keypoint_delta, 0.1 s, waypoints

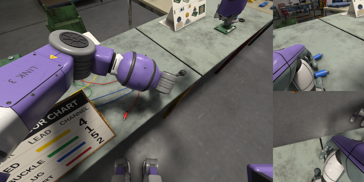R 316 167 447, 31 51 80, 13 81 -57, 16, tips 17 25 106, 17 68 108, 6 43 74, -10 40 66. L 132 482 359, 36 91 21, 50 0 -87, 16, tips 17 -25 106, 17 -69 108, 6 -44 74, -10 -40 66. Base. Head 0 59. Camera 488, 0 86 51, 100 0 0

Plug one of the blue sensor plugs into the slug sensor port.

R500500500500496502501503497t500500500i500500500m500500500r500500500 L500503499502500496498500504t500500500i500500500m500500500r500500500 B500500500
